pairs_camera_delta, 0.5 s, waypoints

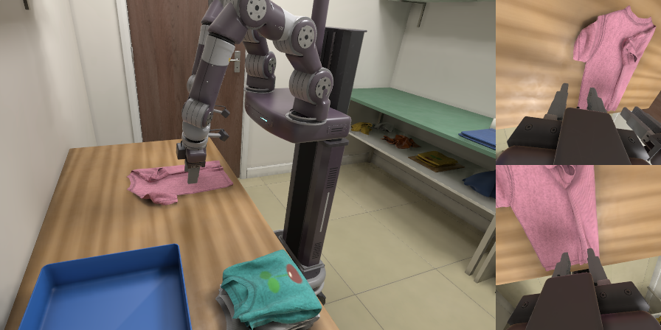R -170 -62 1068, -7 86 50, -36 -49 79, 34. L -171 27 895, -21 70 68, -32 -71 63, 39. Base. Camera 1326, 5 -89 -45

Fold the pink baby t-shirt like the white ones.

R: position x=+108 y=+86 z=-56 rotation rx=+8.3 ry=-2.4 rz=+5.4 | L: position x=-67 y=+40 z=+3 rotation rx=-5.4 ry=+0.6 rz=-2.6 grip=+2 | base forward=+0 left=+0 turn_left=+0.0
